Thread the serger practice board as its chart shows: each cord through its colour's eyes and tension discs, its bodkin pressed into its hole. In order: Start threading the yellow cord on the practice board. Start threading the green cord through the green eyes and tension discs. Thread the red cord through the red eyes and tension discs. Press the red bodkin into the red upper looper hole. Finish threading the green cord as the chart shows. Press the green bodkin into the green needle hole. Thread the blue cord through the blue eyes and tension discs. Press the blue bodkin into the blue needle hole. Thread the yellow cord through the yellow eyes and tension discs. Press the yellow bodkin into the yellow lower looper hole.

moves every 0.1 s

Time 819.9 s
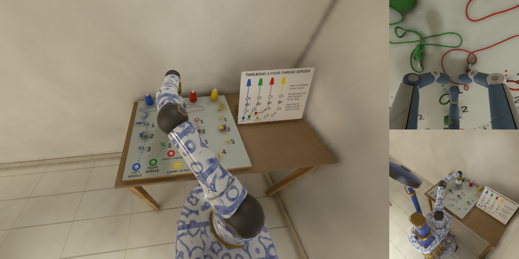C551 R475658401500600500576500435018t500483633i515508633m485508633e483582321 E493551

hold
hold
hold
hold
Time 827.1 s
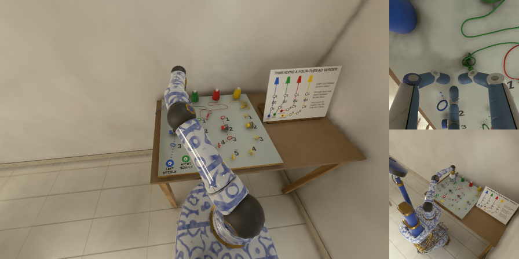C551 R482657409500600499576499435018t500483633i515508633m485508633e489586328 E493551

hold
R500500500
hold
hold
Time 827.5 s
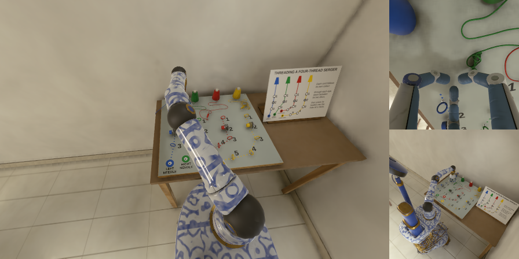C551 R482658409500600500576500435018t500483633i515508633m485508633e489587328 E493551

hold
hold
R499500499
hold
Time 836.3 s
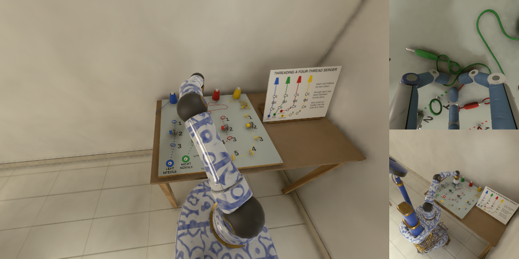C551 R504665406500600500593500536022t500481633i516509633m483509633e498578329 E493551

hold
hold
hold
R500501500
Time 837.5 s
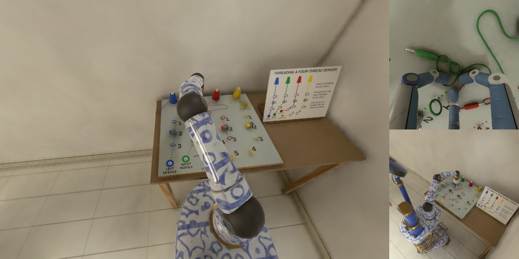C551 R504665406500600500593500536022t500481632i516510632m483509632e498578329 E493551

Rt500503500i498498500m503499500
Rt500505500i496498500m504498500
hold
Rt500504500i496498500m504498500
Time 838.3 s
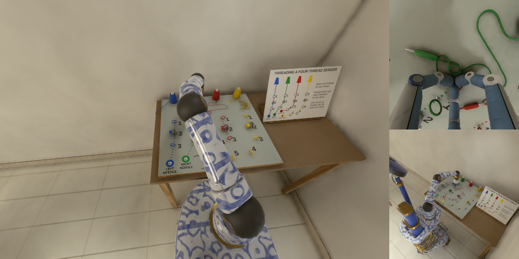C551 R504665406500600500593500536004t500490632i509505632m491506632e498578329 E493551

Rt500504501i496498501m503498501
Rt500504501i496498501m503498501
Rt500504500i496497500m504497500
Rt500505500i495497500m505497500
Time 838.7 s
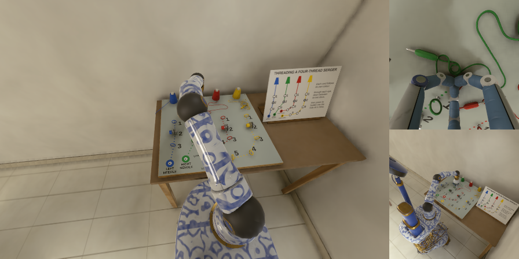C551 R504664406500600500593500536000t500493634i507505634m493505634e498578329 E493551

R500501500t500506499i495496499m505496499
Rt500507499i494496499m506496499
Rt500503497i497497497m503498497
R501502500t500506495i493495494m507496494
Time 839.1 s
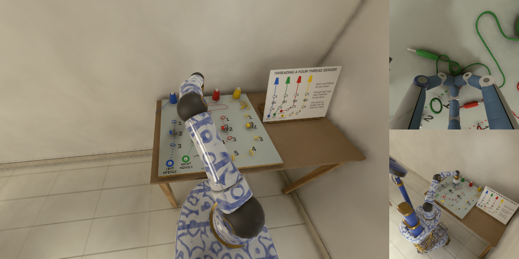C551 R504664406500600500593500536000t500494635i506505635m493504635e498577329 E493551

R501502500t500508494i491494493m509494493
R500500500t500508495
hold
hold
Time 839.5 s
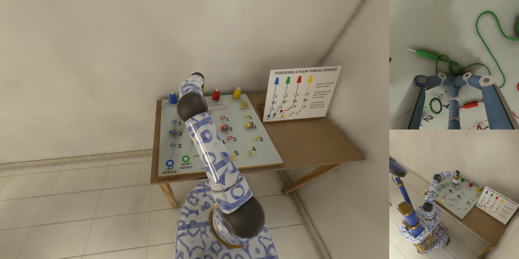C551 R504664406500600500593500536000t500494635i506505635m493504635e498577329 E493551

hold
R500498500
R500497500
R500496500
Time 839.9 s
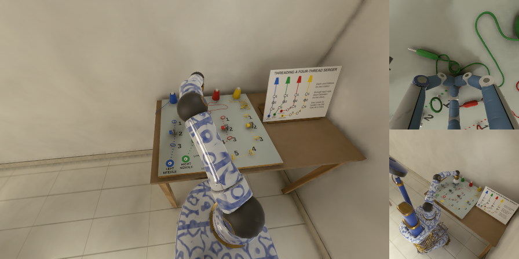C551 R504663406500600500593500536000t500494635i506505635m493504635e498577329 E493551

R500495500
hold
hold
hold
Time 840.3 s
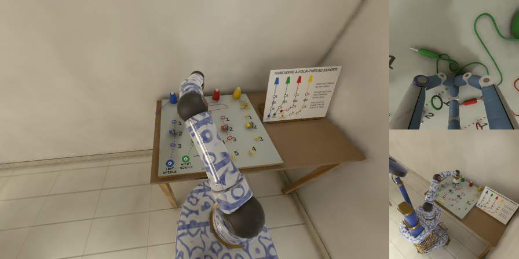C551 R504662406500600500593500536000t500494635i506505635m493504635e498577328 E493551

hold
hold
hold
hold
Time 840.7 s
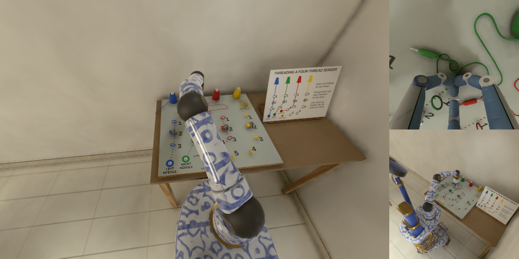C551 R504662406500600500593500536000t500494635i506505635m493504635e498577328 E493551

hold
R494489499
R488478499
R484469499
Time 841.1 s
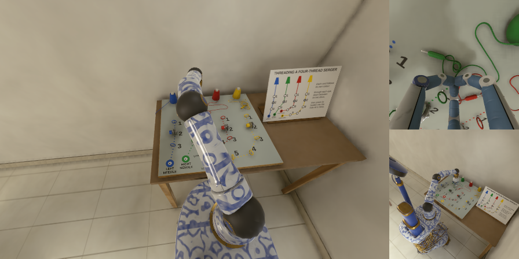C551 R500656406500600500593500536000t500494635i506505635m493504635e497575327 E493551

R483463500
R484459500501500500500
R484458499502500500500
R485457499505500501500
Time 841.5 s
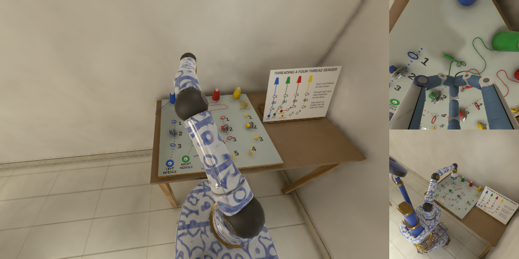C551 R493638406500600503593499536000t500494635i506504635m493504635e497571324 E493551

R488457499508500501500
R490456499511499502500
R491456499514500502500
R493455499516500502500e497473467
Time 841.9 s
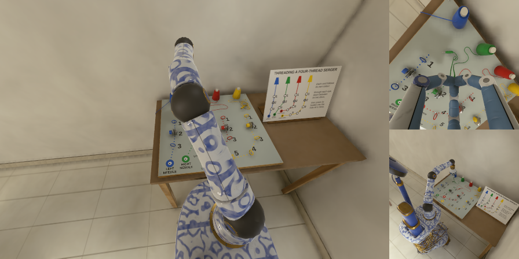C551 R489619406497598521593495536000t500495635i506504635m493504635e497560314 E493551

R494455499516500502500
R495455499516500502500
R496455499516500501500
R497455499515500501500
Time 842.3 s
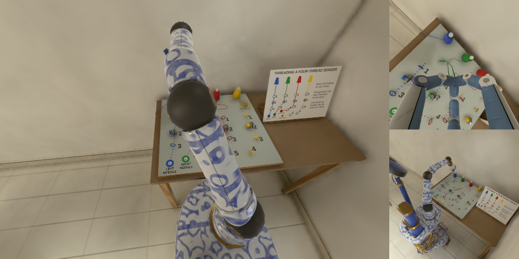C551 R487599407495590544593488534000t500495635i506505635m493504635e498549300 E493551

R498456499513500501500
R500459499510500501500
R500463499507500501500
R499470500504500501500
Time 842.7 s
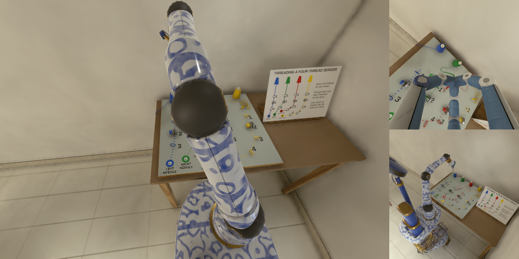C551 R486581407493583556594486532000t500495635i506505635m493504635e501544292 E493551

R500478500502500500500
R500488500
R500496500
hold
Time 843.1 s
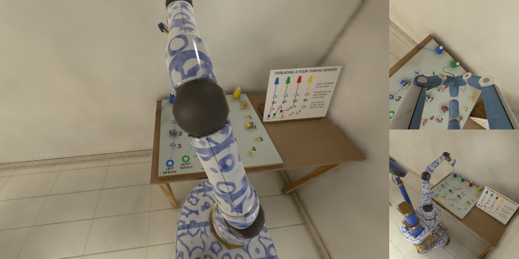C551 R486577407493582557594485532000t500495635i506505635m493504635e502544293 E493551

hold
hold
hold
hold
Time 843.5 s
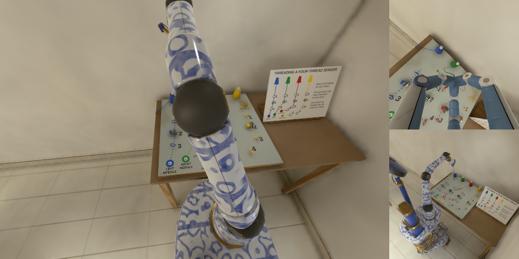C551 R486577407493582557594485532000t500495635i506505635m493504635e502544293 E493551

hold
hold
hold
hold
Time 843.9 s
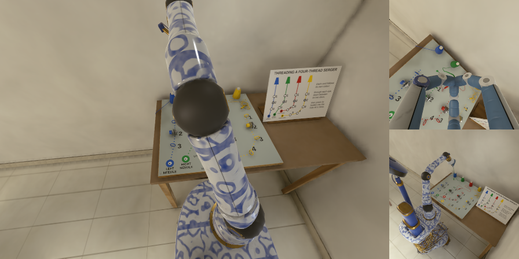C551 R486577407493582557594485532000t500495635i506505635m493504635e502544293 E493551

hold
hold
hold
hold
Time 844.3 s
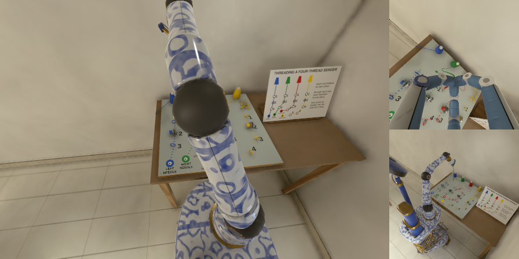C551 R486577407493582557594485532000t500495635i506505635m493504635e502544293 E493551

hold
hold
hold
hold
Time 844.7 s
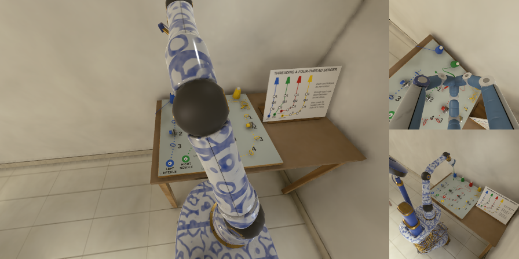C551 R486577407493582557594485532000t500495635i506505635m493504635e502544293 E493551

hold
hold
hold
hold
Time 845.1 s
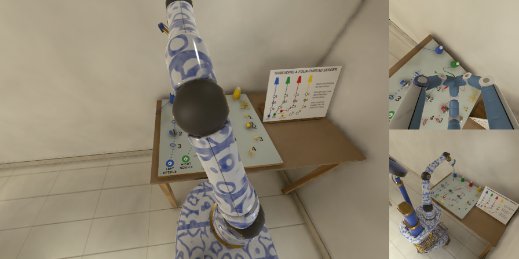C551 R486577407493582557594485532000t500495635i506505635m493504635e502544293 E493551

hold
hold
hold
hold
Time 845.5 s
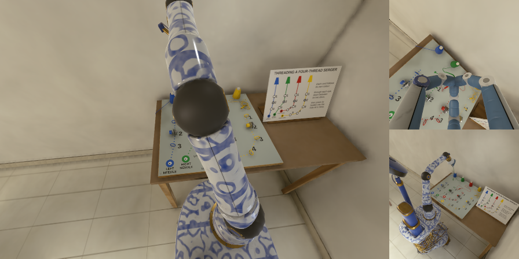C551 R486577407493582557594485532000t500495635i506505635m493504635e502544293 E493551

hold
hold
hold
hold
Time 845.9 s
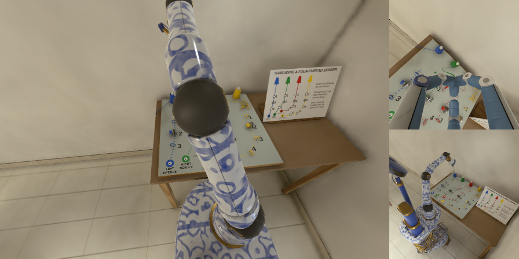C551 R486577407493582557594485532000t500495635i506505635m493504635e502544293 E493551

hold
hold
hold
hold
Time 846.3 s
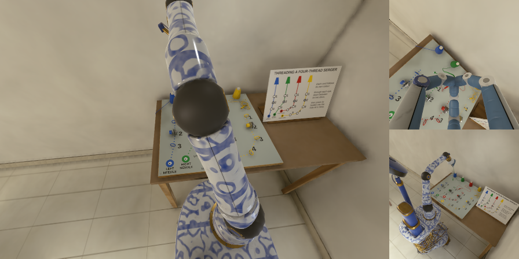C551 R486577407493582557594485532000t500495635i506505635m493504635e502544293 E493551

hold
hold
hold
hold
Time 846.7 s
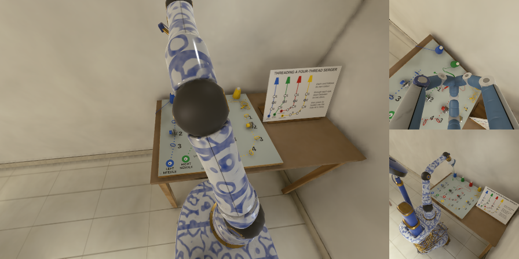C551 R486577407493582557594485532000t500495635i506505635m493504635e502544293 E493551

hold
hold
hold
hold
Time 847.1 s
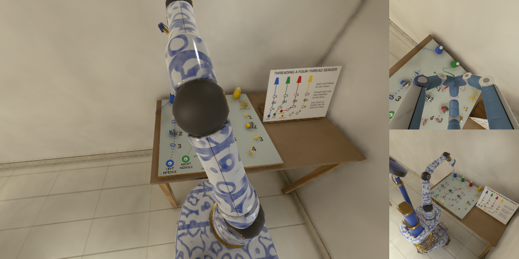C551 R486577407493582557594485532000t500495635i506505635m493504635e502544293 E493551

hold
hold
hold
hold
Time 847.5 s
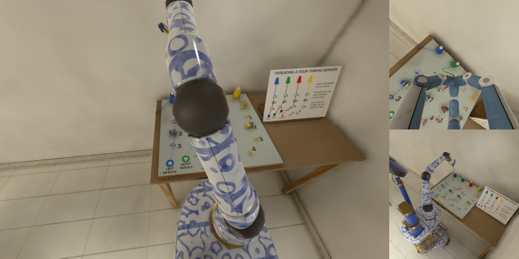C551 R486577407493582557594485532000t500495635i506505635m493504635e502544293 E493551

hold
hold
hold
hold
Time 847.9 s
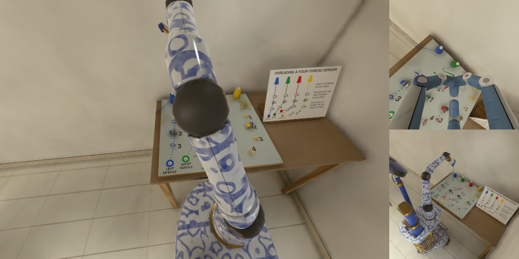C551 R486577407493582557594485532000t500495635i506505635m493504635e502544293 E493551

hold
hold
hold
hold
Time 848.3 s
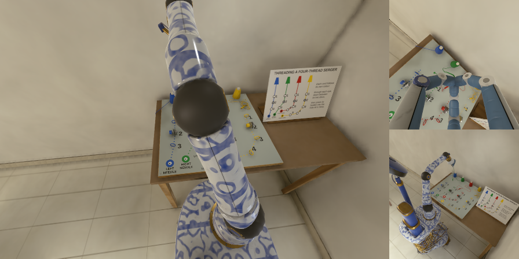C551 R486577407493582557594485532000t500495635i506505635m493504635e502544293 E493551

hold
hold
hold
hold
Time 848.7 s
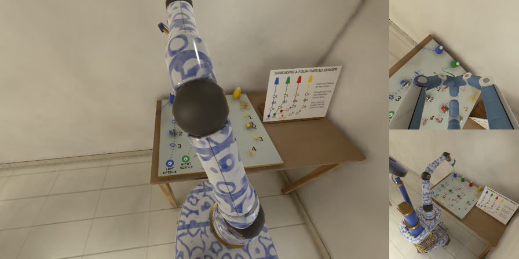C551 R486577407493582557594485532000t500495635i506505635m493504635e502544293 E493551

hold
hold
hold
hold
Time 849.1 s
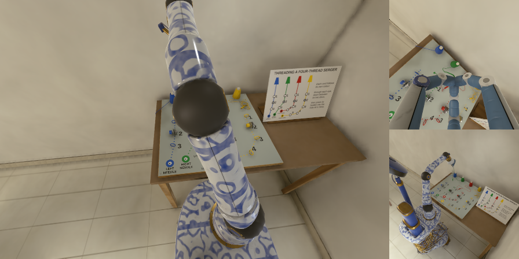C551 R486577407493582557594485532000t500495635i506505635m493504635e502544293 E493551

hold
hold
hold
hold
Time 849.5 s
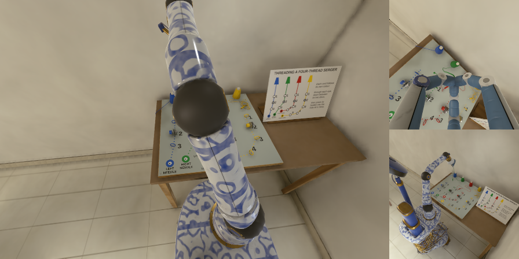C551 R486577407493582557594485532000t500495635i506505635m493504635e502544293 E493551

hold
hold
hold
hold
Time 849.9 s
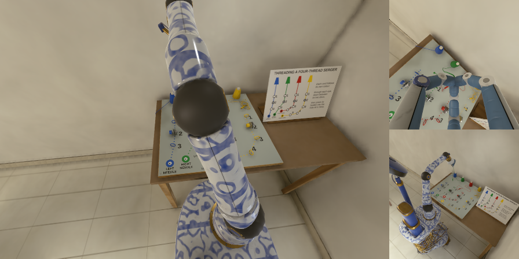C551 R486577407493582557594485532000t500495635i506505635m493504635e502544293 E493551

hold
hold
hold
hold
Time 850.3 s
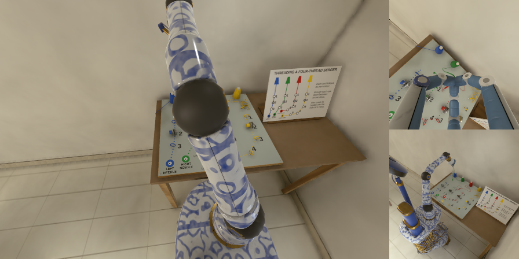C551 R486577407493582557594485532000t500495635i506505635m493504635e502544293 E493551

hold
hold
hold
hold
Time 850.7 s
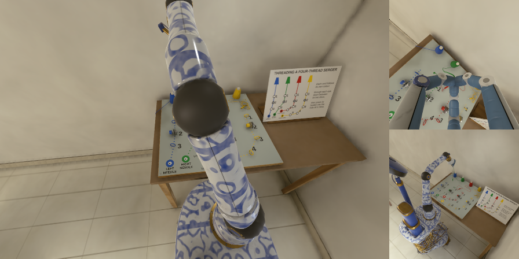C551 R486577407493582557594485532000t500495635i506505635m493504635e502544293 E493551

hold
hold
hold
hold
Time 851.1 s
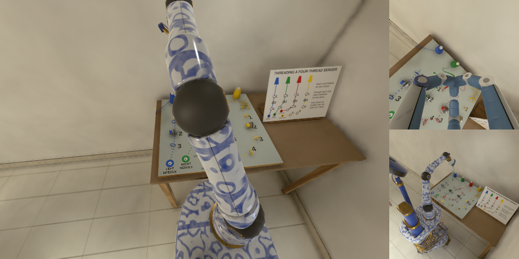C551 R486577407493582557594485532000t500495635i506505635m493504635e502544293 E493551

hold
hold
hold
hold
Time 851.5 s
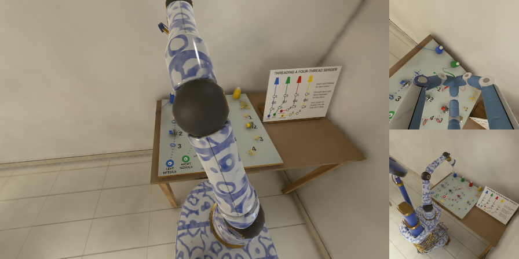C551 R486577407493582557594485532000t500495635i506505635m493504635e502544293 E493551

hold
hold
R499502501
R498504501
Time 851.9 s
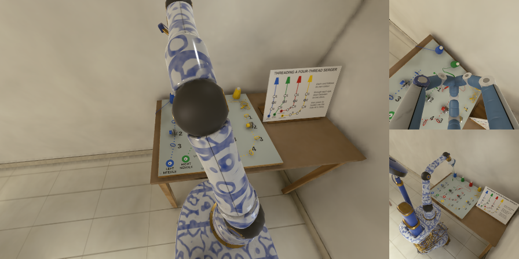C551 R486578407493582557594485532000t500495635i506505635m493504635e502544293 E493551

R497505502
R497506502
R497507502
R497507501
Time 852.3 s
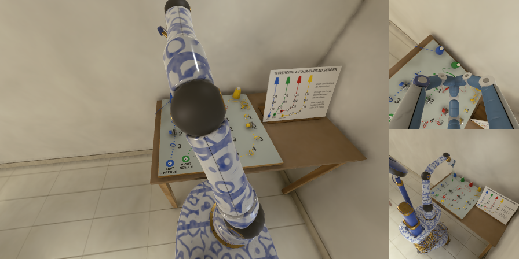C551 R485580408494582557594485532000t500495635i506505635m493504635e501545293 E493551

R496506501
R496506501
R496506501
R497506501
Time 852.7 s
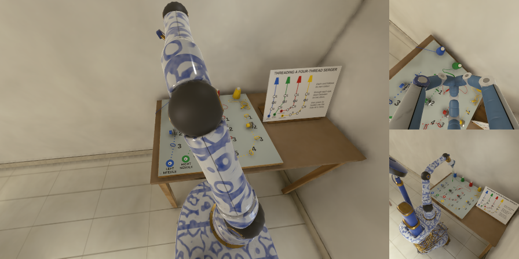C551 R483583408494582557593485532000t500495635i506505635m493504635e500545293 E493551

R497506501
R496506501
R496506501
R496506501
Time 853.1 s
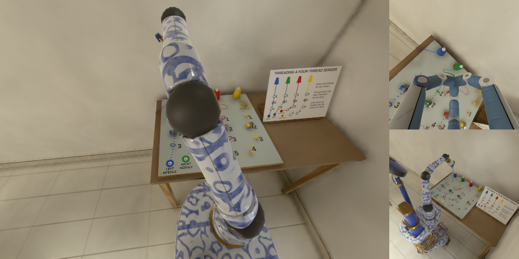C551 R481586409494582557594485532000t500495635i506505635m493504635e499546294 E493551

R496506501
R496506500
R496506500
R496506500
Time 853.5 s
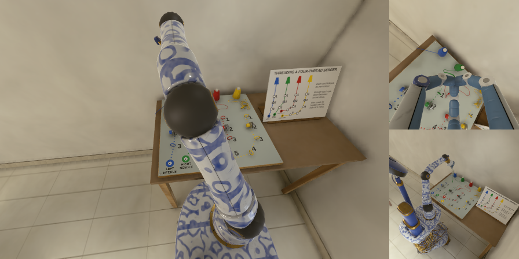C551 R479589409494582557593485532000t500495635i506505635m493504635e498546294 E493551

R495506500
R494504500
R494503501
R493503501
